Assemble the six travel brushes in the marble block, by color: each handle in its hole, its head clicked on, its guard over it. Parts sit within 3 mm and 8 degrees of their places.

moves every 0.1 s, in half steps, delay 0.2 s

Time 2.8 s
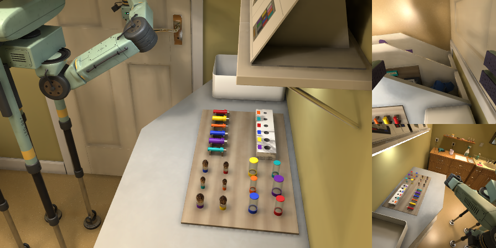C535 R439657641500600500526500597120e458622557

hold
B503498501
B512492504
B524484507
B535477510
B543471513
B549467515
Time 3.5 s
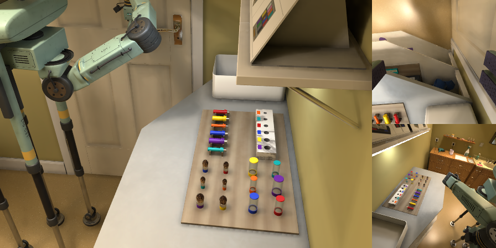C535 R443657637500600500524500597120e462622554

B552466516
B551467515
B548468514
B542472513
B534478511
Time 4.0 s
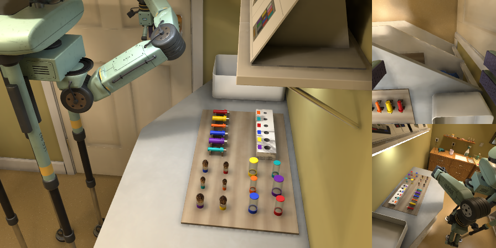C535 R458657622500600500519500598120e483622539

B522486507
B509494503
hold
hold
hold
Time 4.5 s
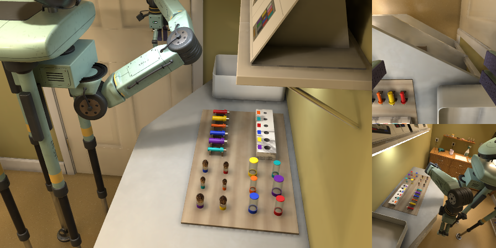C535 R469657613500600500516500599120e496622531

hold
hold
hold
R508504496500512498460
R517510491502526496460
R531520484504544494460
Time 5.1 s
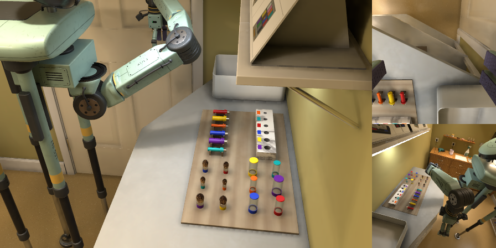C535 R468657613500600500516500599120e496622531

R541526477506562492460e506504460
R550530471505574490460e510514459
R552532471505578488460e503504458
R554534471503580488460e500498464
R552532471501580488460e505508478
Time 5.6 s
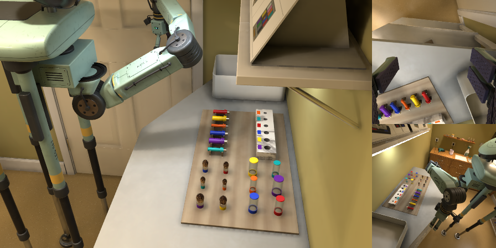C535 R477662608507600502557495582089e497622522

R552534469499582486462e501502484
R554534469497582486500e493488486
R552530469495580486500e492484493
R552530469495578488500e506512504
R552532469493580488500e511520509
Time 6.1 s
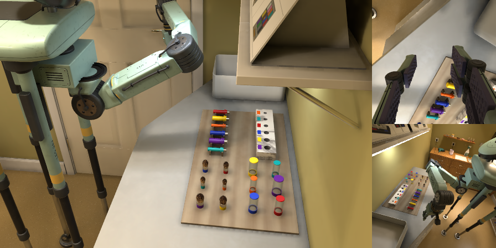C535 R492672600517598493597484521043e497622516

R550534471491580491500
R550534469490580493500
R550532469488580493500
R552532469488582495500
R550532469488582497500
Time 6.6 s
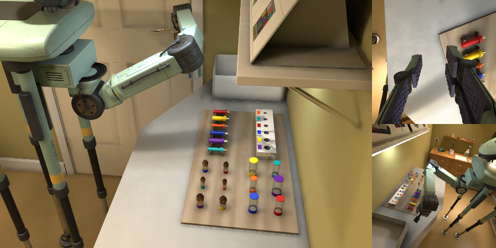C535 R505680592514595474584475453033e498624518

R548532469488578499500
R548532471486576501500e507516516
R550534471488570501500e507518512
R550534471490562501500
R548532471494544500500
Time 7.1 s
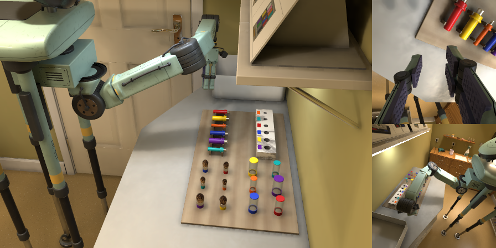C535 R517688584492592461537466414033e499628522

R548532471494534500500
R548532473496526500500
R545532475496520500500
R533522482498514500500
R521514487500510500500
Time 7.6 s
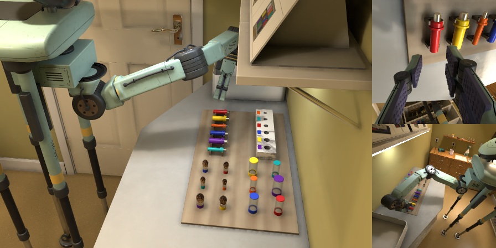C535 R532698576471588462493459409033e502635523

R510506493
hold
hold
hold
hold
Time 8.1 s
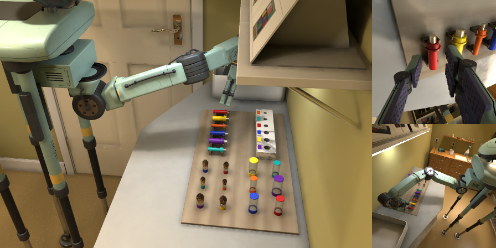C535 R537701573468588464486458410033e503638523

R498512496
R496524492498498498500
R491534489
R489536487500498500500
R491526489
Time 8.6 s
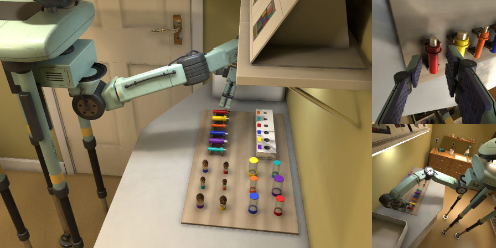C535 R536705572469588463487457411033e503639522

R496512494500500500483
R500504498
R500502500
hold
hold
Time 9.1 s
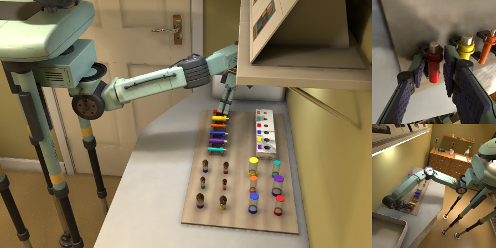C535 R535709570469588463487457410027e504640519

hold
hold
R502492502500500498500
R504480500502498494500
R510462497501498478500
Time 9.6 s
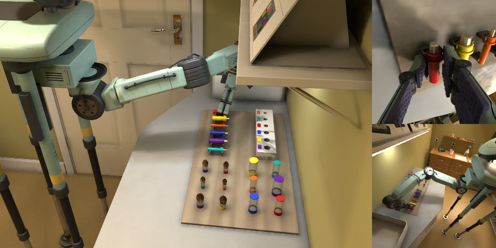C535 R535709570469588463487457411024e504640519

R520448493500498460500
R533448478499496444500e471428456
R542458461498496432500e476456429
R549476441497496424500e484496405
R554488429497494422500e488520397
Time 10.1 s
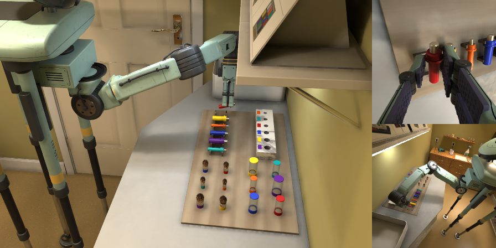C535 R540699567500592462476463410024e500629513

R557494422497494422500e482518403
R555494422497494422500e483528415
R556496426497496426500e482524427
R556498434498496434500
R561500452499496446500
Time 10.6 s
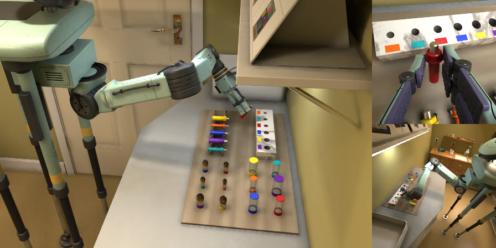C535 R554695548562568462462485409024e495631488

R562504466500496460500
R553506481499498476500
R537504490497500486500
R518502497
hold
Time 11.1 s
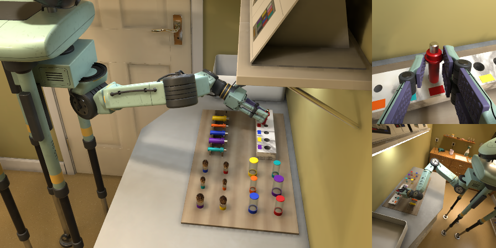C535 R569696538584540464461500408024e493635480

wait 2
R502502500
R502506498
R502510498
R500512500
R498510502502498504500
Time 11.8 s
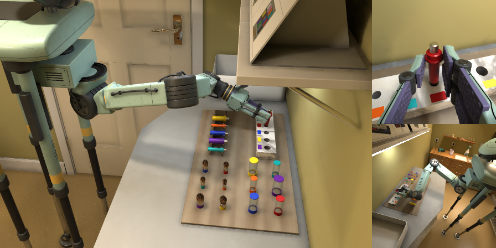C535 R571696538585539464461499408024e494636481

R494508502507494512500
R492508500509490521500
R492508500512488531500
R494508500512486537500
R496506500512484539500e474486466
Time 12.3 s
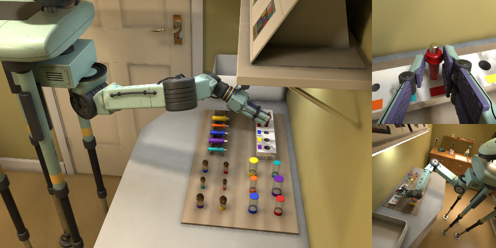C535 R570699538583547468464500407024e493637478

R498506498510484537500
R500506498510484537500
R502506498510484539500
R502506498508486538500
R500504500506488532500
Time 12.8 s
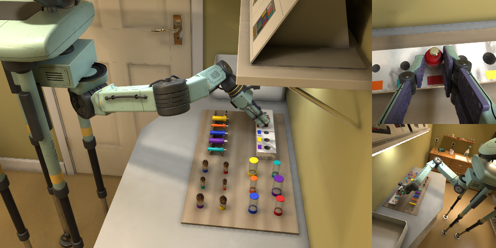C535 R569701538567572483476499403024e487635470

hold
hold
hold
R500500502500500500490
R500500502502500502510
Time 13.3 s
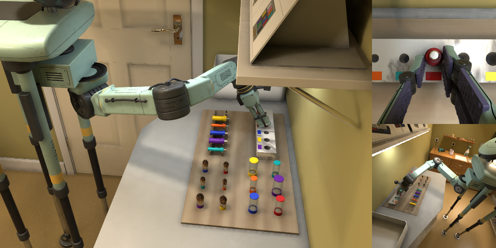C535 R569702538548587493486500401024e487637469

R500500500502500500505
hold
hold
hold
hold
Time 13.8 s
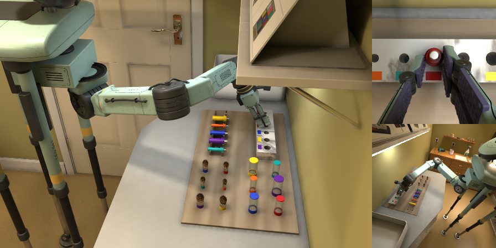C535 R569702538548587493486500401023e487637469

hold
hold
R496498500
R488494501
R474484504498500502500
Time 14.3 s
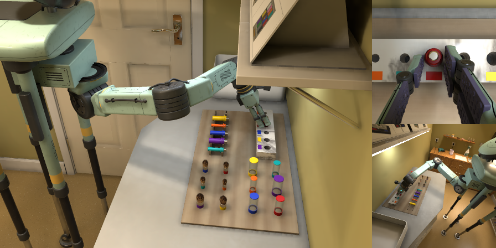C535 R569702538548587493486500401029e487637469

R458474507
R445470515496502508508e494488498
R441476524491504523500e515504519
R442486536486508539500e541514552
R443496546479512555500e560512591
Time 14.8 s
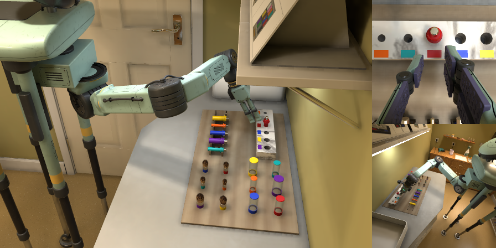C535 R559696540545589491485498401030e485633468

R443504554476514566500e564500622
R443508558474514570500e558504637
R445510557476512564500e546510629
R449518553479510551500e531510612
R457524545484508537500e519508587
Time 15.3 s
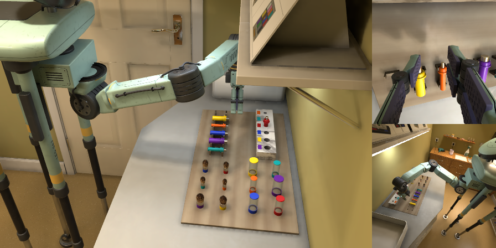C535 R546696551499596473482473405037e498635491

R472524528491504521500e509506550
R485518515497502510500e505508524
R494510508
R498502504
hold
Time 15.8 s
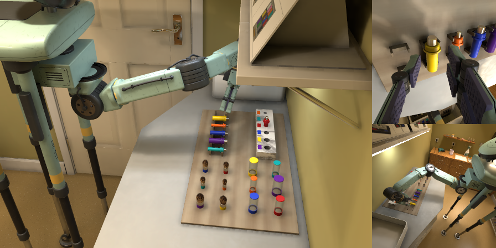C535 R536701561469587463487457410037e503638510

hold
R496512494
R491524491
R489534487
R489534487
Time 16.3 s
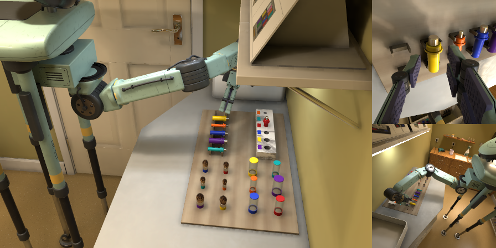C535 R535703560469587463487458410037e503638510

R491526489
R494514494500500500483
hold
hold
hold
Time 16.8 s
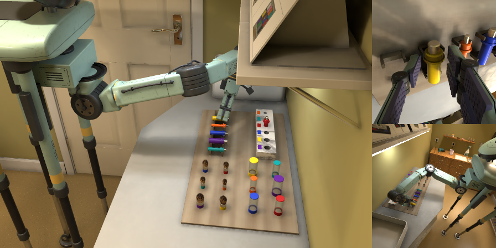C535 R533709558469587463487457410036e503640506

hold
hold
hold
R502492500502498498500
R504482500502498492500
R512462497499500478500
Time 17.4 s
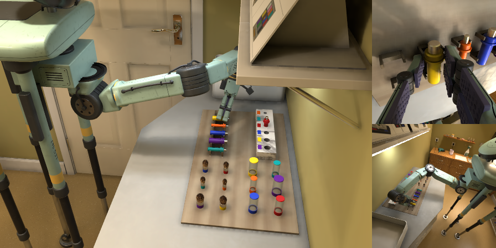C535 R533709558469587463487457410028e503640506

R521448491498498460500
R530448472499496444500
R539458450500496430500e461454420
R545474423499496424500e463496392
R550490405497496424490e463524382
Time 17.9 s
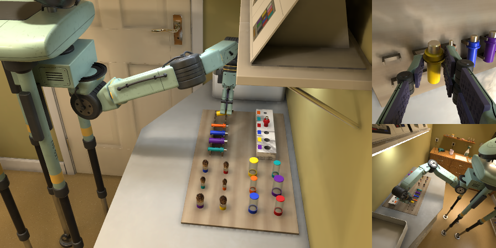C535 R537700555495592462478462410028e498629500

R552496397497496424500e457532386
R552496397497494422500e451536391
R552494403497496426500e448526407
R555496413498496432500
R558502436499496448500
